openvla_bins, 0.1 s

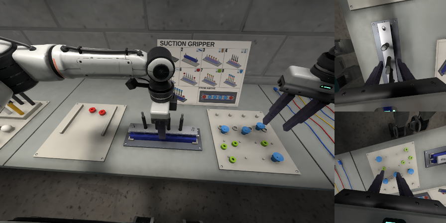R 342 36 381, 0 68 74, -90 -32 30, 44. L -16 68 469, 0 68 74, 7 -74 67, 52. Base. Head 3 47. Camera 445, 0 -68 -74

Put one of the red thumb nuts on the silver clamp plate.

128 128 128 128 128 128 88 128 123 122 128 128 128 104 128 128 128 128 128
